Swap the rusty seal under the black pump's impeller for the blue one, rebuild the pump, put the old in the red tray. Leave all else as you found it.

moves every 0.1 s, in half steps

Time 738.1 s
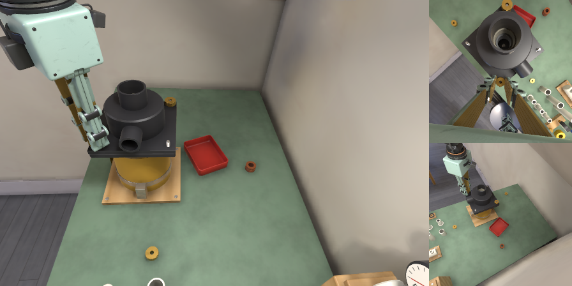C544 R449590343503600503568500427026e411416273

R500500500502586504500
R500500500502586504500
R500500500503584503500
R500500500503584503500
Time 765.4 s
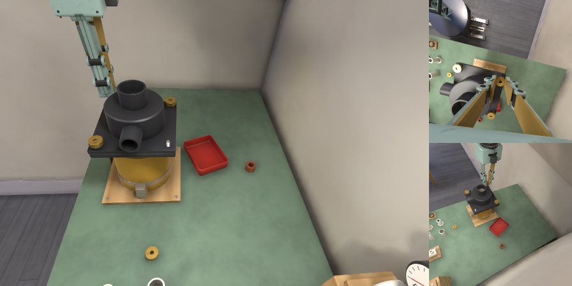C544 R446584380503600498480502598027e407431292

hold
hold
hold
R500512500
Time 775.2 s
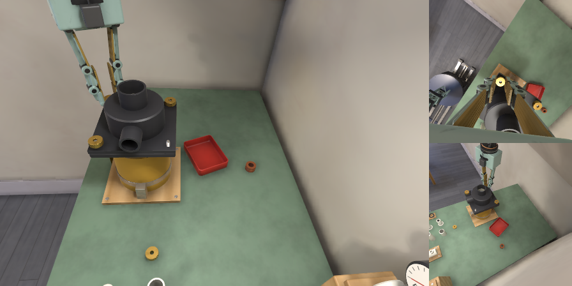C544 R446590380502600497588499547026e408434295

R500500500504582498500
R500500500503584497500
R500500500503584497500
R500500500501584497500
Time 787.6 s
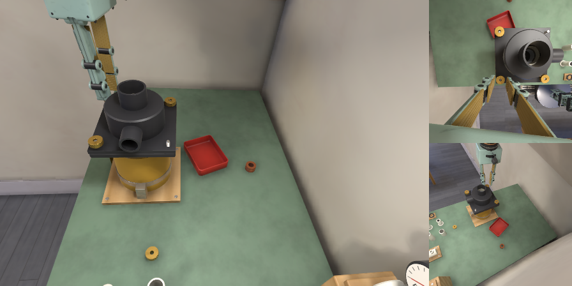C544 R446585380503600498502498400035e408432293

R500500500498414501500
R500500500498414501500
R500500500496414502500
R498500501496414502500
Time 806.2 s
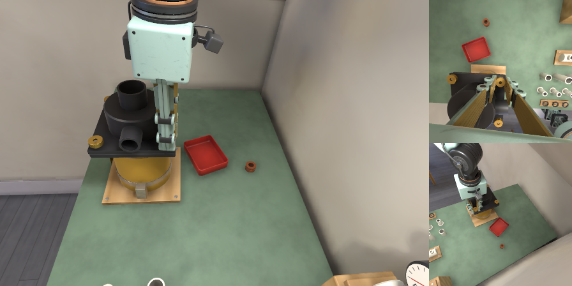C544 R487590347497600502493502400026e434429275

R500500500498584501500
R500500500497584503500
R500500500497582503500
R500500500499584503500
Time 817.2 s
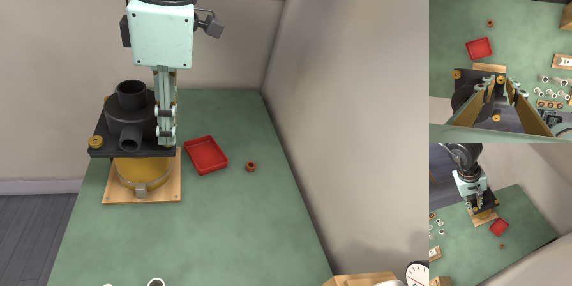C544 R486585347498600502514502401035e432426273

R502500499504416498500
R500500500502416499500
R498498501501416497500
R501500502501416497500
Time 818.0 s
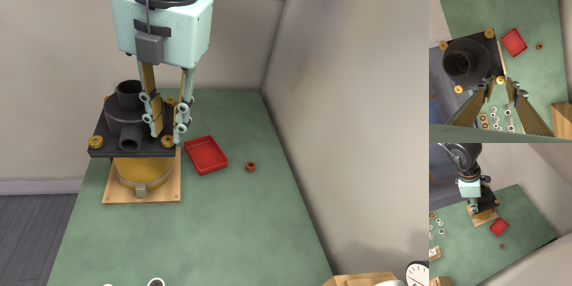C544 R486585347497600502598503480035e432426273

R500500500501416497500
R500500500504416498500
R500500500504416498500
R502500499502416499500
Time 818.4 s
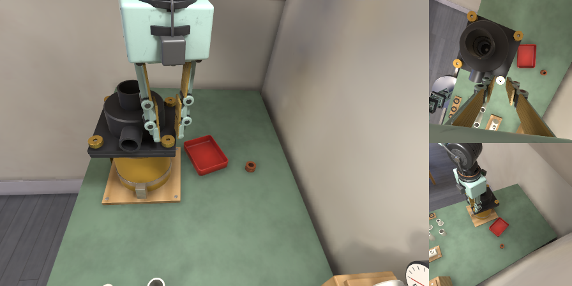C544 R486585347497600502592502540035e432426272

R500500500501416497500
R501504502501416497500
R499508498504414498500
R500514500504414498500
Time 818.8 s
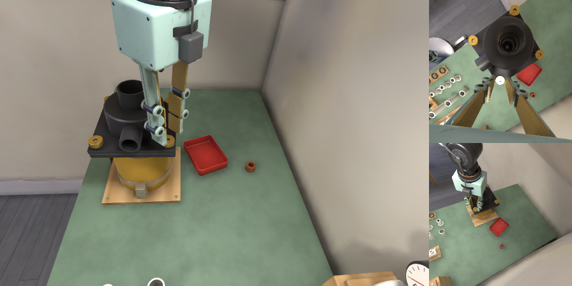C544 R486585347497600502559500581035e433426273

R500522500504416498500
R498526501502422499465
R500518500502450499500
hold
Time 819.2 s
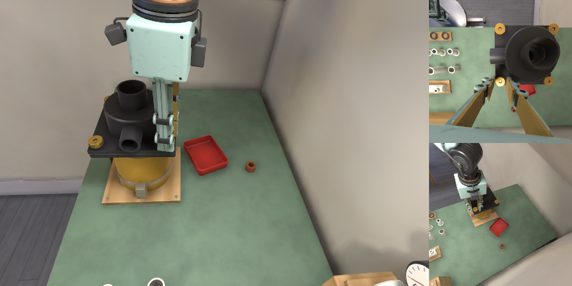C544 R486590347497600502502498600031e434429274

R500498500
hold
R500498500500500500500
hold
hold
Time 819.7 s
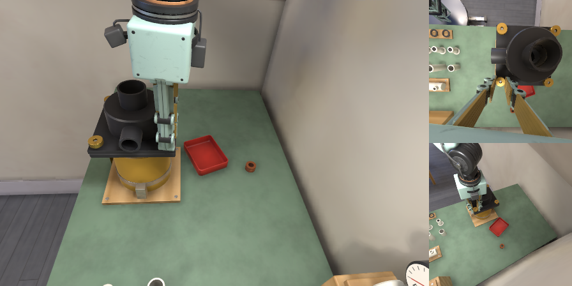C544 R486590347497600502501498600026e434428274

R500498500498534501500
R500498500498568501500
R501498502498584501500
R501498502496584502500
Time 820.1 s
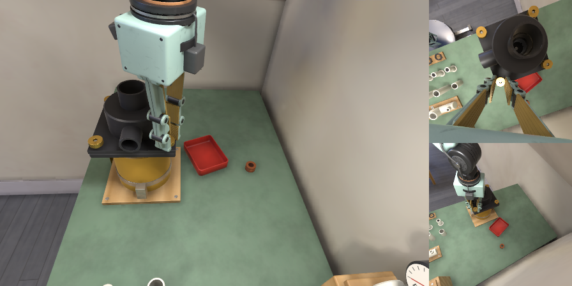C544 R486590347498600503546498589026e434428274

R501498502497584503500
R501498502497582503500
R501498502497584503500
R501498502496584502500
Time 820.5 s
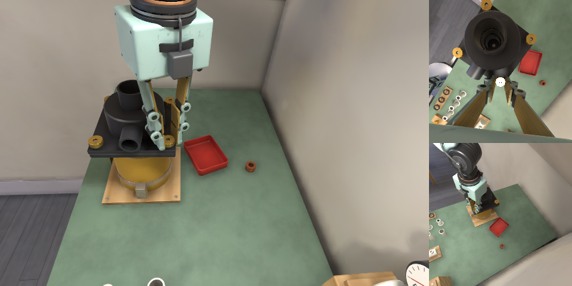C544 R486590347498600503584501554026e434428274

R501498502497584503500
R501498502499584503500
R501498502499582503500
R501498502497584503500
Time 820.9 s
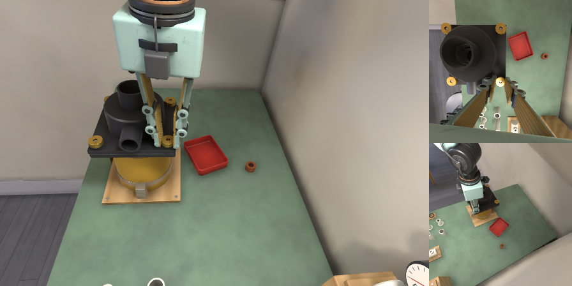C544 R486590347499600502599502489026e433428274

R501498502498584505500
R501498502500584504500
R500498500499584503500
R500498500499582503500
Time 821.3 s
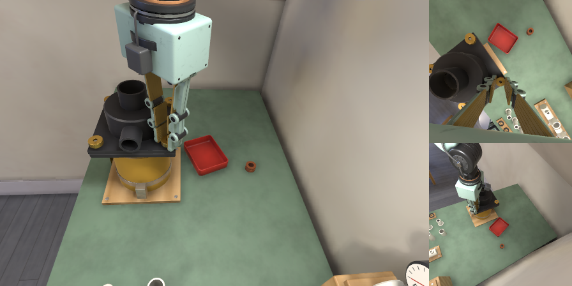C544 R486590347498600502580503440026e433428275

R500498500499582503500
R500498500499584503500
R501498502499584503500
R501498502498584505500
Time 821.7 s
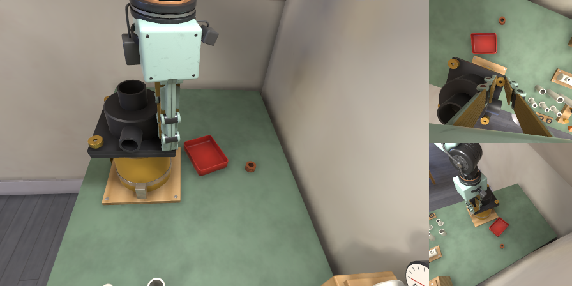C544 R486590347498600502525502403026e433428275

R500498500499582503500
R500498500499584503500
R500498500498584501500
R500498500496584502500
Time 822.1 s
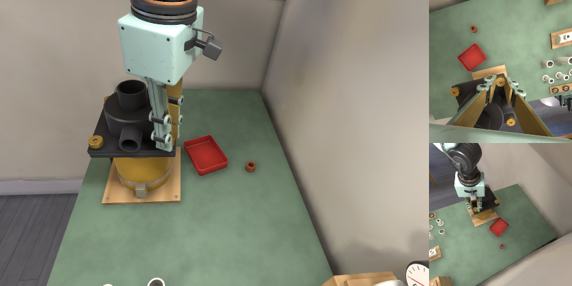C544 R486590347497600503465502406026e434428274

R501498502496582502500
R501498502497582503500
R501500502499584503500
R501500502499584503500
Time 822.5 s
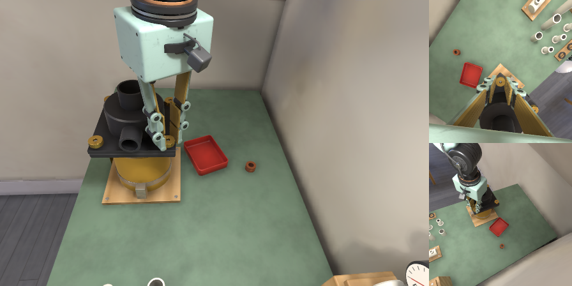C544 R486590347498600503418500442026e434428274

R501500502496584502500
R501500502497584503500
R501500502497580503500
R501498502499556503500
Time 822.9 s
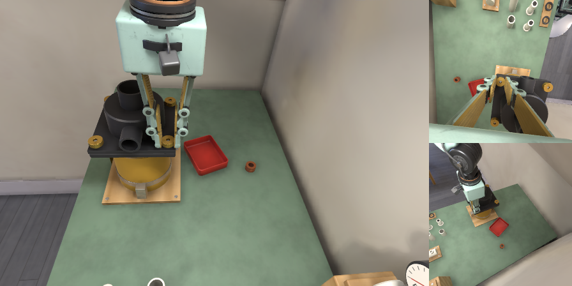C544 R486590347498600502400498497026e434428275

R501498502499524503500
hold
hold
R500498500501500502510
R500498500501500502509
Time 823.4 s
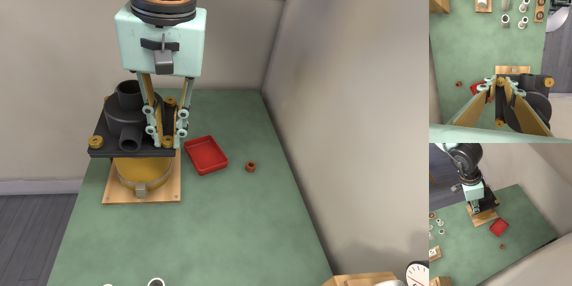C544 R486590347498600501400498502026e434429275

hold
hold
R500496500502486499500
R500486500502454499500
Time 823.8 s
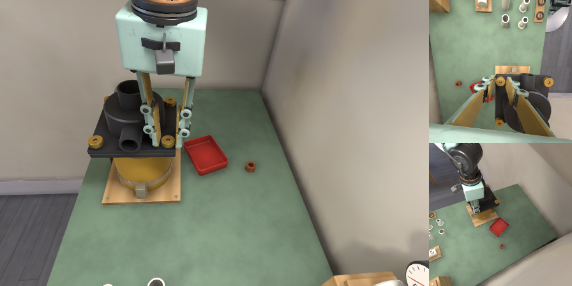C544 R486590347498600502400498499035e434428274

R500476500502426499500
R500478500502414499500
R500484500502412499500
R500492500502414499500
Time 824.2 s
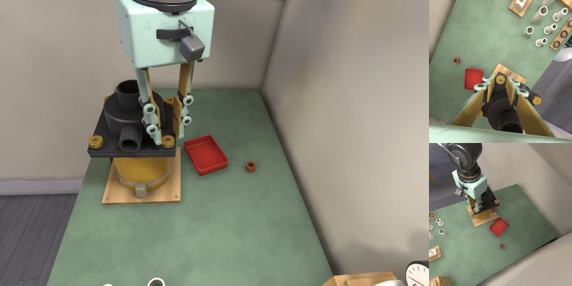C544 R486586347497600502417499445035e433426273

R500498500502414499500
R500500500504414498500
R500500500503414497500
R500500500503414497500
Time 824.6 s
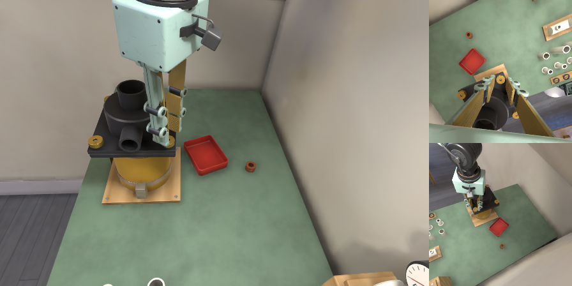C544 R486585347497600502465501407035e432426273

R500500500501414497500
R502500499502412499500
R500500500502414499500
R500500500502414499500
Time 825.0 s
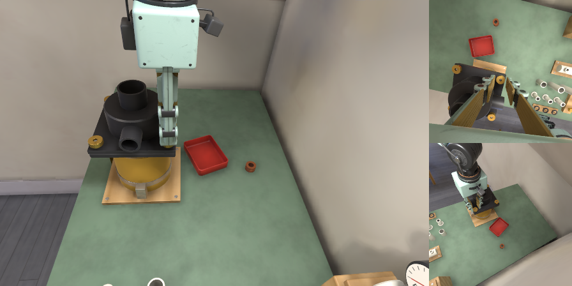C544 R487585347497600502526503404035e433426273

R500500500503414497500
R501500502503412497500
R500500500502414499500
R500500500502412499500
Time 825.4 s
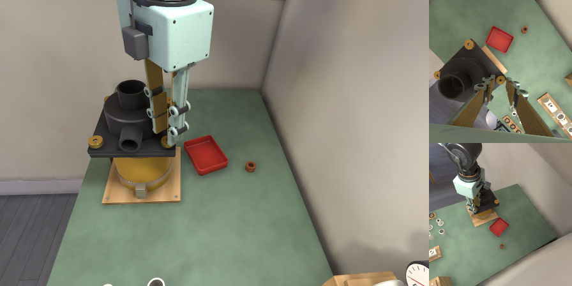C544 R486585347497600502578503437035e432426273

R500500500502412499500
R500498500503414497500
R500500500503414497500
R500500500502414499500
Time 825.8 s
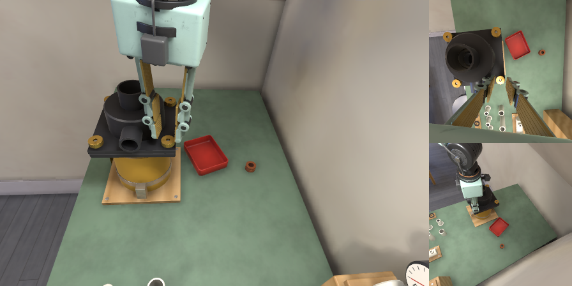C544 R487585347498600502600502495035e432426273

R500500500502414499500
R500500500502414499500
R499500498504414498500
R500500500503412497500
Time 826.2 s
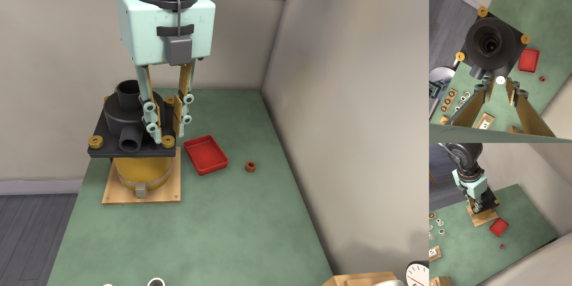C544 R486585347497600502588502548035e433426273

R500500500503412497500
R498500501502414499500
R500506500502414499500
R501514502504414498500
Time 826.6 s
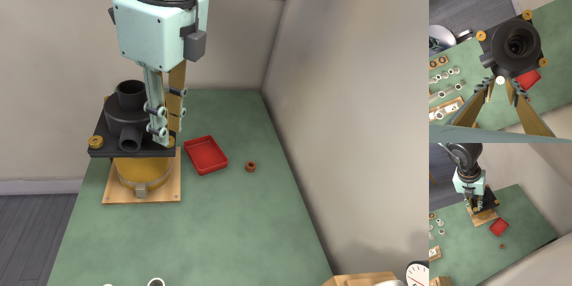C544 R486585347497600502543499590035e433426273

R500520500504416498500
R502526499501418497465
R500522500501442497500
R498510501502472499500
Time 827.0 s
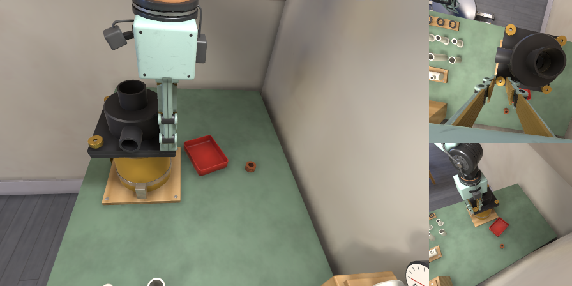C544 R487590347497600502485498599033e434429275

R500500500
hold
hold
hold
hold
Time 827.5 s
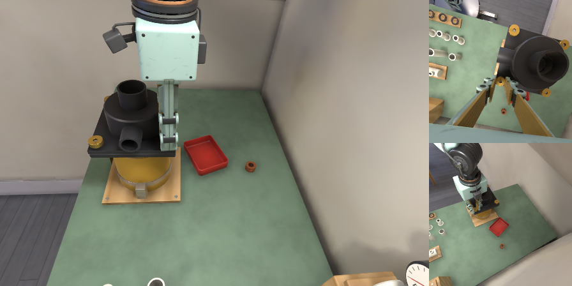C544 R486590347497600502479497598027e434429275

R500500500500534500500
R500500500498568501500
R500500500499584503500
R500500500497584503500
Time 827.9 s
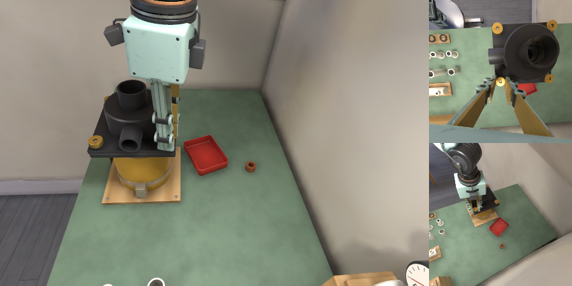C544 R486590347498600503517498598027e434428274

R501500502497584503500
R501500502496582502500
R501500502496582502500
R501500502496584502500
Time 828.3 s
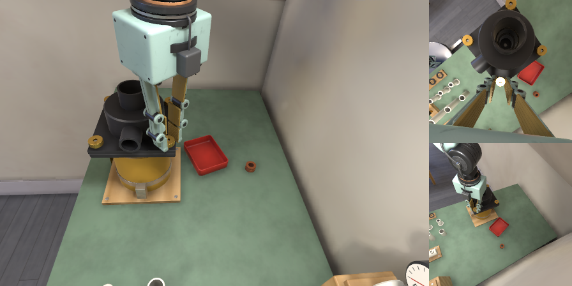C544 R486590347498600503570500572027e434428274

R501500502497584503500
R501500502497584503500
R501498502497582503500
R501498502497582503500
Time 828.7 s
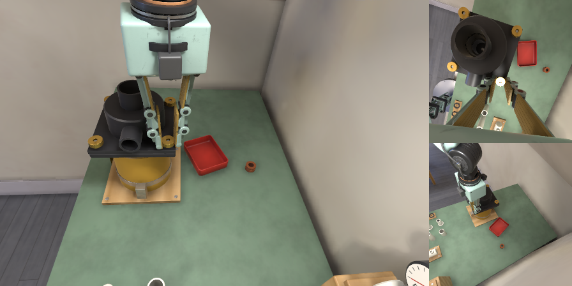C544 R486590347498600502598502519027e434428275

R501498502499584503500
R501498502499584503500
R501498502499582503500
R501498502497582503500
